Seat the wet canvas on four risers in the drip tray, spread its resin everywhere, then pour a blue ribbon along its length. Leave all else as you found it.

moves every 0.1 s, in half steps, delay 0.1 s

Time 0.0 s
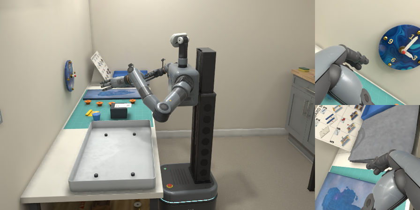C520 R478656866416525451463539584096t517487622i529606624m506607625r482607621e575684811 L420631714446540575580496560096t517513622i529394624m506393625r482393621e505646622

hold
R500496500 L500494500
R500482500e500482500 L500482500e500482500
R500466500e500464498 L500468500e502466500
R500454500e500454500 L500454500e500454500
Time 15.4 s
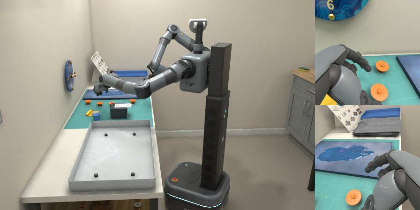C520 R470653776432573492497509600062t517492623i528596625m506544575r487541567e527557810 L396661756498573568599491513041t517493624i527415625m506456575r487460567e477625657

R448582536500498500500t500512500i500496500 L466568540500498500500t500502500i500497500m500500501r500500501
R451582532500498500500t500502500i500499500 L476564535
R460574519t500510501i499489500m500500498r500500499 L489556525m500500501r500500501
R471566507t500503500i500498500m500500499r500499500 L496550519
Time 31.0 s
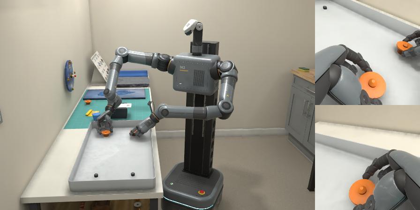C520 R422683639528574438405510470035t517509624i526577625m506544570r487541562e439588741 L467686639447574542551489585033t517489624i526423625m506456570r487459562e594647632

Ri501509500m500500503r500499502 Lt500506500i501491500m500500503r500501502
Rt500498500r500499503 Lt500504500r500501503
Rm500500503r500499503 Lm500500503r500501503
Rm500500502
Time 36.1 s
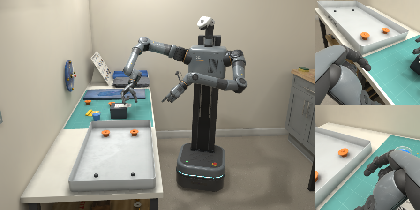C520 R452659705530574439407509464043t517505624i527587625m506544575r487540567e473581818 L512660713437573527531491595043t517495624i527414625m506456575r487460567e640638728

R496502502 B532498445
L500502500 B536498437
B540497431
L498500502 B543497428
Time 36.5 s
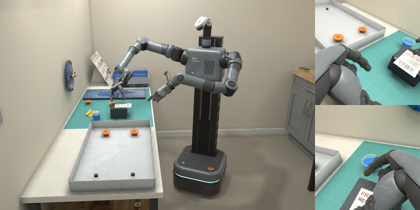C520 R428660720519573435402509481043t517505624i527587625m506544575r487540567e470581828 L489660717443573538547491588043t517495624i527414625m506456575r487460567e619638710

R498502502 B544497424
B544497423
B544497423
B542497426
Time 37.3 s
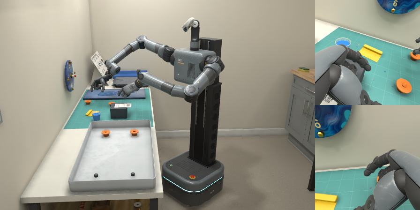C520 R385660772490573433403509525043t517505624i527587625m506544575r487540567e469581851 L439660743465573559580491559043t517495624i527414625m506456575r487460567e552638681

R502498498 L502498498 B521499465
B515499475
R502496498 L504498498 B508499486
R502496498 L504498498
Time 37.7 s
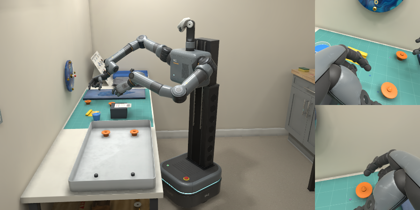C520 R378660784483573434406509534043t517505624i527587625m506544575r487540567e469581856 L429660751471573562585491551043t517495624i527414625m506456575r487460567e534638678

hold
hold
hold
hold
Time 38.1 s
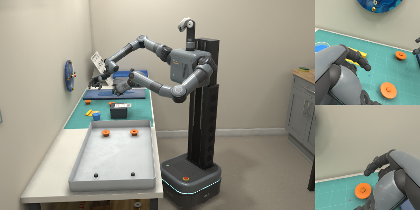C520 R378660785483573434406509534043t517505624i527587625m506544575r487540567e469581856 L429660751471573562585491551043t517495624i527414625m506456575r487460567e533638677

hold
hold
hold
hold
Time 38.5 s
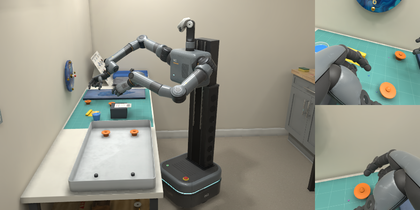C520 R378660785483573434406509534043t517505624i527587625m506544575r487540567e470581857 L429660751471573562586491551043t517495624i527414625m506456575r487460567e532638677

hold
R488512499t500501500i500498500 L487512509t500498500i500501501 B500500500
R474524499500502500500i500497500m500500499r500500499 L472526521500502500500t500499500i500505500m500500499r500500499
R456540501500504500500i500497500m500500498r500500498 L455542533500504500500t499500500i500502500m500499500r500500499e468490536
R445552498500506500500t500502500i500499500m500500501r500500501 L444554540500504500500m500499500e456468539
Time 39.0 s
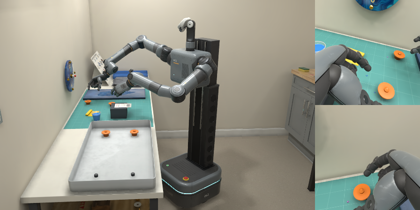C520 R376662785483573434407509535042t517506624i527585625m506544575r487540567e467581854 L426662753471573562586491550042t517494624i527415625m506456575r487460567e530638680

R453558493t500501500i500497500m500500501r500501500e455530455 L446558540500504500500t500497500i500502500m500500499r500500499e455466545
R465556490498504500500t500499500i500501500r500500501 L456556535t500501500i500499500m500501500r500500501
R481550488t500499500i500499500 L473554529t500499500i500502500m500501499r500500499
R491542487t500501500i500502500 L486552522500500502500i500498500m500500501r500500501
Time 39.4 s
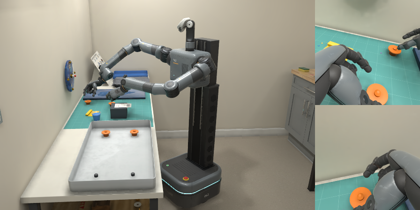C520 R366674783481573435408510538040t517507624i527583625m506544575r487541566e458587845 L415675762474573563587490548040t517493624i527417625m506456574r487460566e521633690

R495536489 L496546515
R495530492 L497536508
R498522496 L499524506
R500514498 L498518504
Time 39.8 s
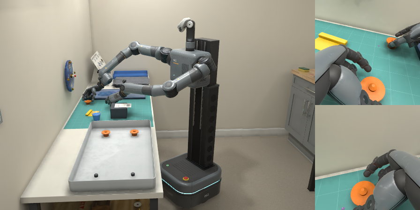C520 R365683781481573434408510538040t517507624i527585625m506544575r487540567e454593841 L413684765473573563588491547041t517493624i527415625m506456575r487460567e520635696

hold
R500500500
hold
hold
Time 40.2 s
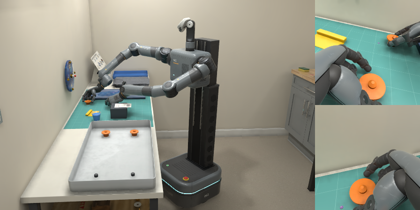C520 R364685781480573434408509538040t517507624i527585625m506544575r487540567e454594840 L413687766473573563588491547041t517493624i527415625m506456575r487460567e520636698

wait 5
L502498500
R500498502i500497500 L504496500i500503500
Rt500502500i500495500 Lt500497500i499505500
hold
Ri500495500 L500500500i499505500
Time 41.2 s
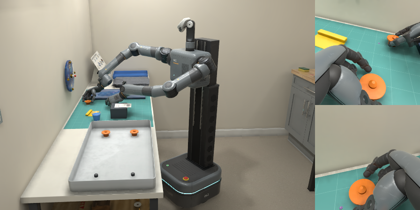C520 R364685781480573434408509538039t517508624i527583625m506544575r487540567e454594840 L413686766473573563587491548040t517493624i527417625m506456575r487460567e520636697

Rt500502500i500495500 Lt500498500i499505500
Ri500495500 Lt500498500i499505500
Rt500502500i500495500 Lt500498500i499505500
Rt500503500i500495500 Lt500502500i500501500
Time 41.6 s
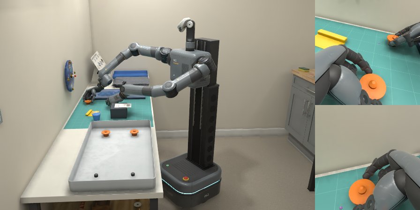C520 R364685781480573434408509538034t517510624i526577625m506544575r487540567e454594840 L413686765473573563588491548034t517490624i526423625m506456575r487460567e520636697

Rt500500499i500498500 Lt500498500i500503500m500500499r500500499
Rt500502499i500497499m500500498r500500498 Lm500500497r500500498
Rt500504500i499496499m500500497r500500497 Li500504500r500500497
Lt501496499i500504499m500500497r500500497
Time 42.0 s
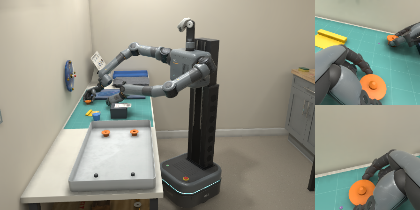C520 R364685781480573434408509538033t517510623i526574625m506544574r487540566e454594840 L413686766473573563588491548033t517490624i526425625m506456573r487460565e520636697

Rm500500497r500500498 Lm500500498
Rt501504500 Lm500500498
Rr500501499 Lt500496500r500499499
R500496500 L500496500
R500490500 L500490500
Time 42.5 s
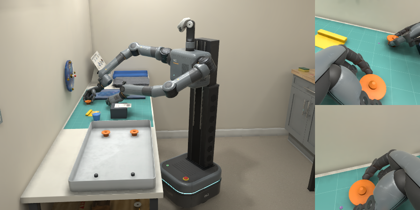C520 R364685781480573434408509538032t517510624i526574625m506544570r487541563e454594840 L413686766473573563588491548032t517490623i526426625m506456570r487460563e520636697

R500482500 L502482500
R502478500 L502476500
R502470498e504478502 L500470500
R502470500e506476503 L500468500
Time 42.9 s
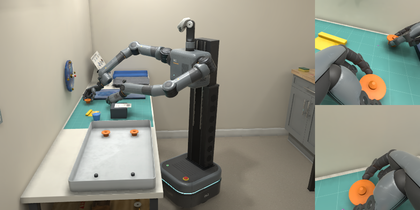C520 R364681781480573434408509538032t517510624i526574625m506544570r487541563e455592841 L413683766473573563587491548032t516489623i526426625m506456570r487459562e520635696

R500478500e504484502 L500480500
hold
hold
L500498500
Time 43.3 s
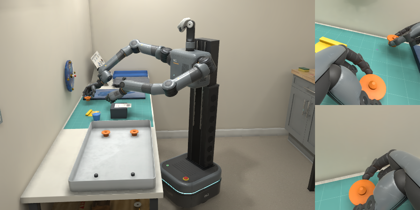C520 R364677781480573434408509538032t517510624i526574625m506544570r487541563e455588841 L413679766473573563587491548032t516489623i526426625m506456570r487459562e520634695

hold
hold
hold
L502500500
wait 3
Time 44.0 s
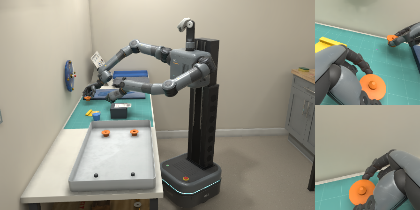C520 R364677781480573434408509538032t517510624i526574625m506544570r487541563e455589841 L413679766473573563588491548032t516489623i526426625m506456570r487459562e520633695

R504492502 L503488494
R508486503 L507476487
R515474506 L510458477
R521462510502498500500 L515444468
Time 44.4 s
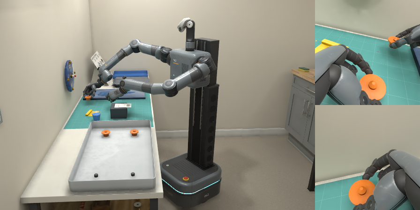C520 R365676781480573434408509538032t517510624i526574625m506544570r487541563e456588842 L414676764473573563587491548032t516489623i526426625m506456570r487459562e520633693

R528452513 L519438458
R536448518500498500500 L524440447500498498500e522486447
R545452523500498500500 L529452434e532496444
R551462527500496500500 L533470430e540500441
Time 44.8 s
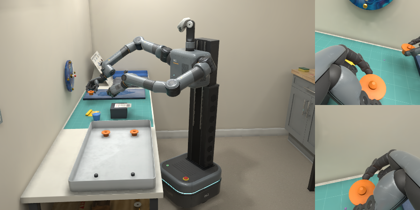C520 R372665785481573435408509537032t517510624i526574625m506544570r487541563e463583850 L419662754473573563587491549032t516489623i526426625m506456570r487459562e523629683

R558476530 L534486422502500500500
R562486533500498498500 L533496418
R566494533 L535500418502498500500
R564500533500498500500 L535502420
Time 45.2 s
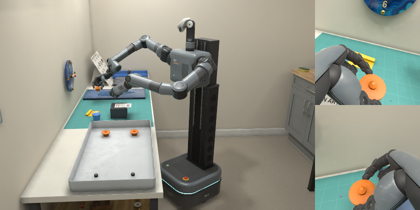C520 R384660792482574435407509536032t517510624i526574625m506544570r487541563e475582862 L426660737472573563586490549032t516489623i526426625m506456570r487459562e533629670

R556504530 L533502430
R543504523500498498500 L524504443
R528504513 L516506462
R515504508 L508504477
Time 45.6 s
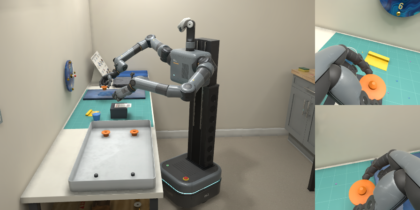C520 R395660798483574435407509535032t517510624i526574625m506544570r487541563e486582869 L433661723472572563586490550032t516489623i526426625m506456570r487459562e544629661

R506504503 L503502490
Lt502496500
hold
hold
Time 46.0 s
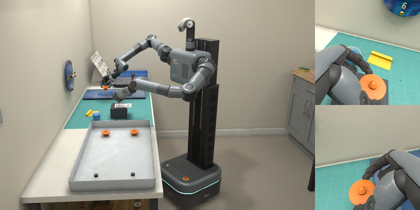C520 R397661799483574435407510535032t517510624i526574625m506544570r487541563e488581870 L434661721472572563586490550032t517489623i526426625m506456570r487459562e546629660

hold
hold
B500500505
B500500513
B501500523
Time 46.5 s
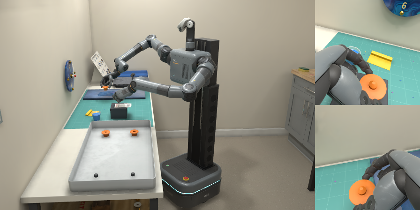C520 R396661799483574434407510534032t517510624i526574625m506544570r487541563e488581869 L434661720472572563586490550032t517490623i526426625m506456570r487459562e547629660

L502500498500498500500 B501500532
R502500496502498500500 B501500540
L502500496 B501500548
R500498498 B502500555
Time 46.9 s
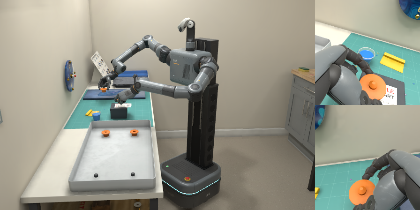C520 R395661783490574433404510526032t517510624i526574625m506544570r487541563e480581862 L439661709466572560581490558032t517490623i526426625m506456570r487459562e556629658

R500498498 Lt500496500 B502500561
B502500567
B502500572
R502498498 B502500577
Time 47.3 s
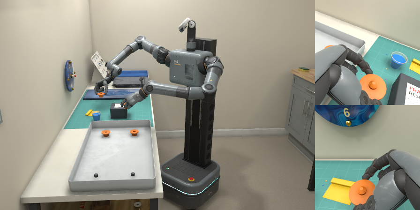C520 R395661756500574433401510510032t517510624i526574625m506544570r487541563e465581844 L450661689457573554571490570032t517490623i526426625m506456570r487459562e577629657

L502500500 B502500579
B502500582
B502500583
L502498500 B502500583
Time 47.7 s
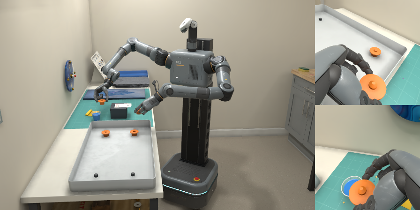C520 R403661716516574435401510487032t517510624i526574625m506544570r487541563e450581817 L472661664446573543553490584032t517489623i526426625m506456570r487459562e604629662

B503500582
B503500580
B502500577
B502500573
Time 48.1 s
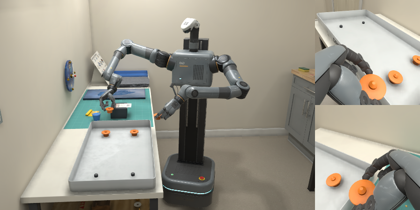C520 R422661677531574441407510463032t517510624i526574625m506544570r487541563e443581786 L502661643437573528531490595032t517489623i526426625m506456570r487459562e630629674

B502500568
B502500562
R498500502 L498500500 B502500556
B502500548
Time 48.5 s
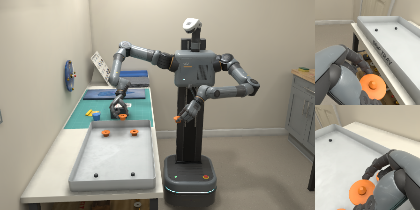C520 R449661644544574450419510443032t517510624i526574625m506544570r487541563e443581760 L534661630432572513508490599032t517489623i526426625m506456570r487459562e649629688

L498500502 B501500540
B501500532
R498498502 L498498502 B501500523
B500500514
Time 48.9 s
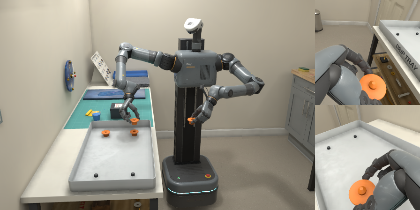C520 R466661630550574456427510433032t517510624i526574625m506544570r487541563e445581744 L552661627431572504495490599032t517489623i526426625m506456570r487459562e658629699

R496500502 L496500500 B500500505
B505500498
B513500493
B522500489
